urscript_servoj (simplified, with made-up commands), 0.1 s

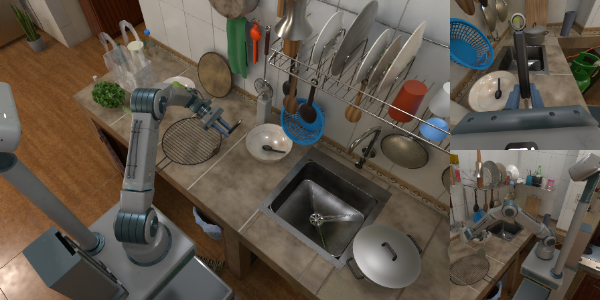R joints -34 50 -6 87 -52 80 138, 595 93 973, 13 -87 -47, -99 -15 0, 20. Torso joints 542. Camera -30 -522 2038, 41 43 -81, 67 -74 -5
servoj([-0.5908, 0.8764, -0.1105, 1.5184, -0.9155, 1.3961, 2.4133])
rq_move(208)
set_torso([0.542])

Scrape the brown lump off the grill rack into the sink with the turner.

servoj([-0.5493, 0.8575, -0.1367, 1.5599, -0.9159, 1.3625, 2.4161])
rq_move(254)
